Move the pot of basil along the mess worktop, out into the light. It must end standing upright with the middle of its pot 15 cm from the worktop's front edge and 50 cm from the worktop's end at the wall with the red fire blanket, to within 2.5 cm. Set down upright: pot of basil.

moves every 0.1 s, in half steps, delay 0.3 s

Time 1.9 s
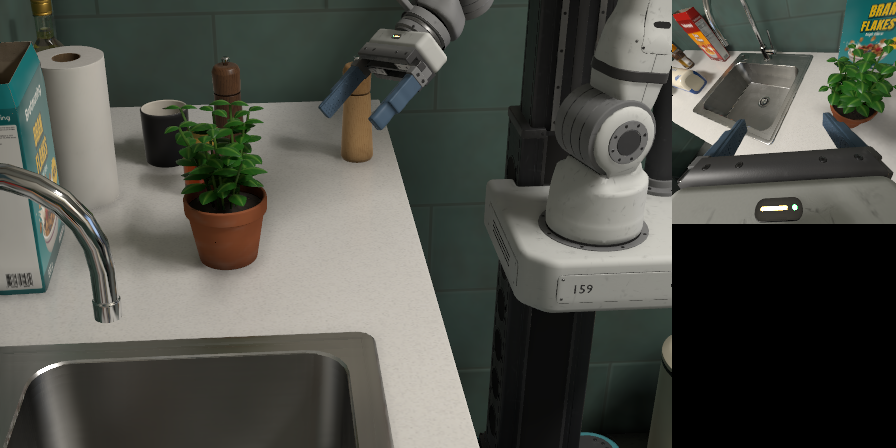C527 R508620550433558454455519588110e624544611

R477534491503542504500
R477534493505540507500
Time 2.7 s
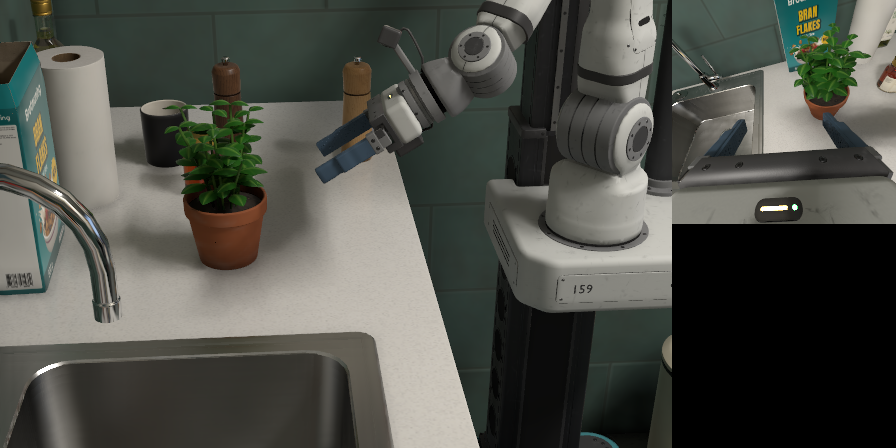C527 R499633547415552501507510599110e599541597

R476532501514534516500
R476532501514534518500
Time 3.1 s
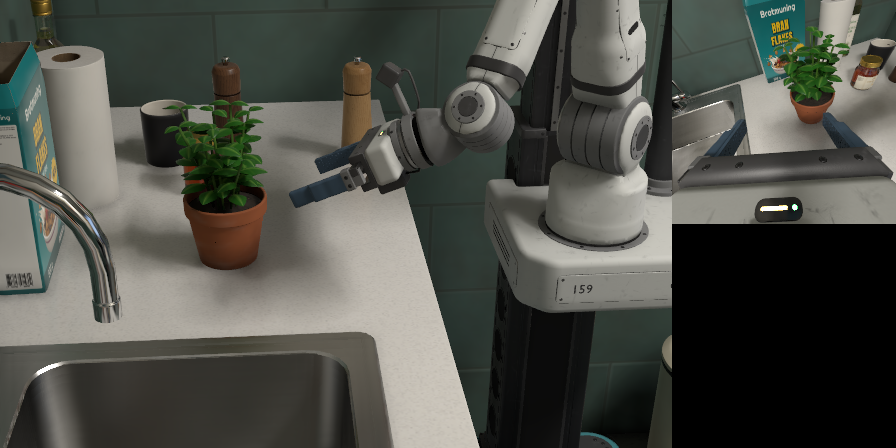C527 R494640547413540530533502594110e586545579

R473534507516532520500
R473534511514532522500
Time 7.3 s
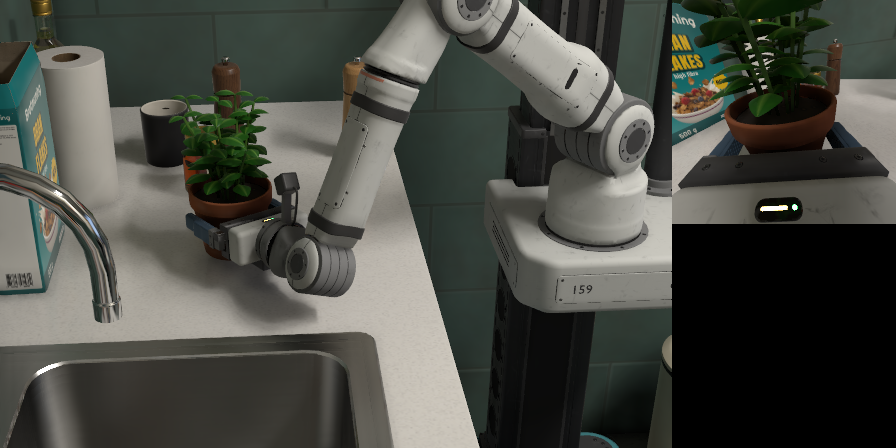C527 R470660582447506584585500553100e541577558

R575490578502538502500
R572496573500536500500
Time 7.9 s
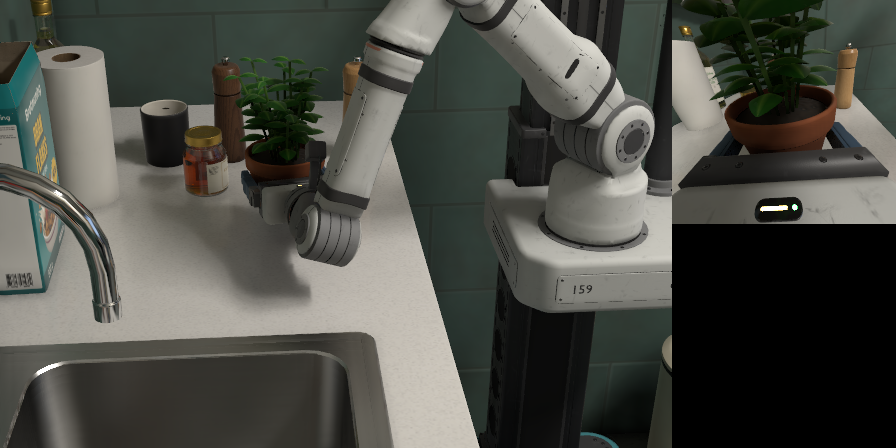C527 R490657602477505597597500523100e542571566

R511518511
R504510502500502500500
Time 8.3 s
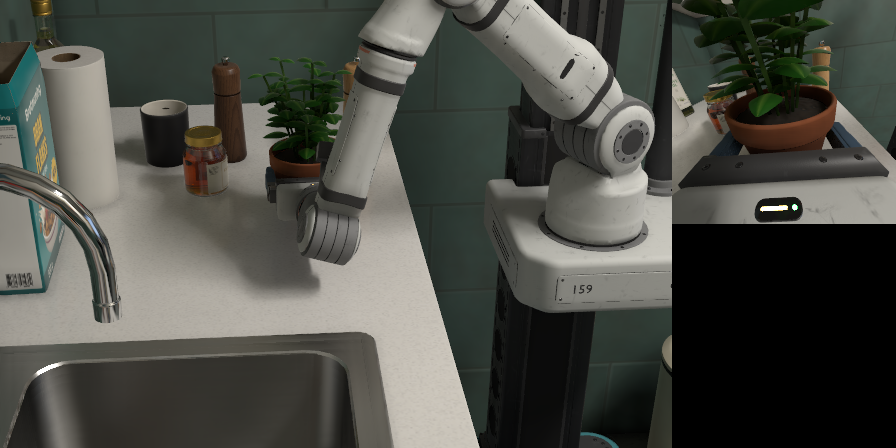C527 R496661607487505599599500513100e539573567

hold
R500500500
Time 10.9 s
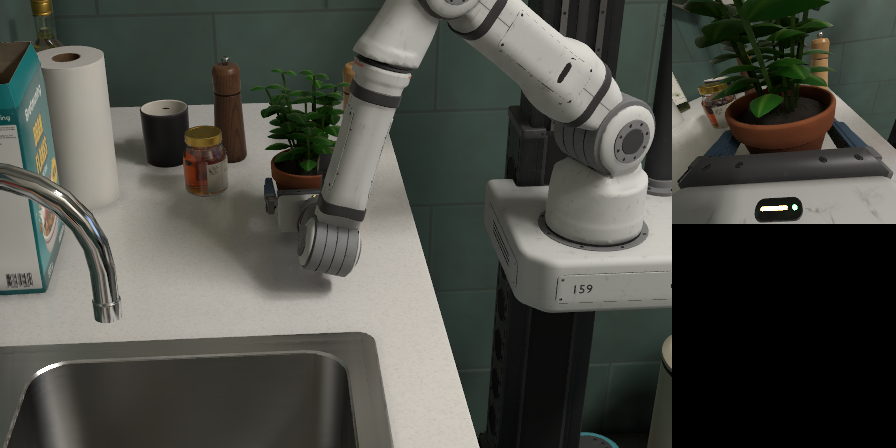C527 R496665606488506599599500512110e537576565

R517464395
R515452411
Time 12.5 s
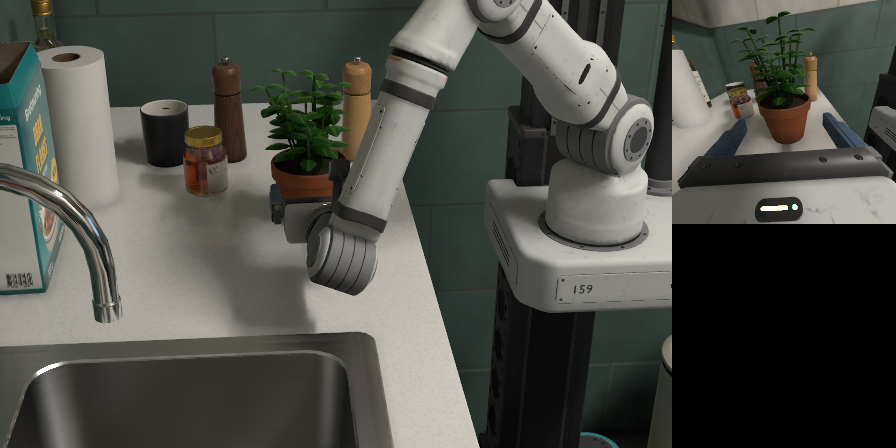C527 R499654579488505599599500513110e548574554

done
